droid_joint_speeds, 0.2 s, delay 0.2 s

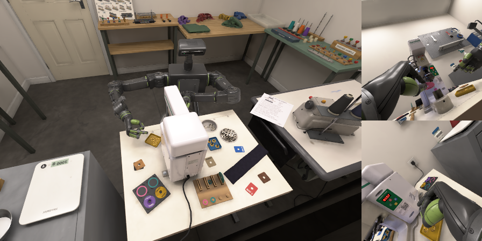R joints 91 75 -79 96 119 -23 57, 584 -290 856, 35 92 -18, 94 -35 0, 0, tips 21 44 80, 17 48 125, 6 44 74, -10 40 66, -22 39 60. L joints 105 7 -103 124 -12 -100 107, 450 -114 850, 89 -35 -28, -28 6 -96, 0, tips 15 -42 124, 16 -54 126, 7 -45 64, -10 -42 58, -21 -41 52. Torso joints 53. Base. Camera 1118 -190 1515, -67 10 -73, 10 99 4

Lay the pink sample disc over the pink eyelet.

[0.00, 0.00, 0.00, 0.00, 0.00, 0.00, 0.00, 1.00, 0.000, 0.000, 0.000, 0.000, 0.000, 0.000, 0.000, 0.000, 0.000, 0.000, 0.000, 0.000, 0.000, 0.000, 0.000, -0.03, 0.00, -0.02, -0.11, -0.05, 0.11, 0.03, 1.00, 0.000, 0.000, 0.000, 0.000, 0.000, 0.000, 0.000, 0.000, 0.000, 0.000, 0.000, 0.000, 0.000, 0.000, 0.000, 0.000, 0.000, 0.000, 0.00]
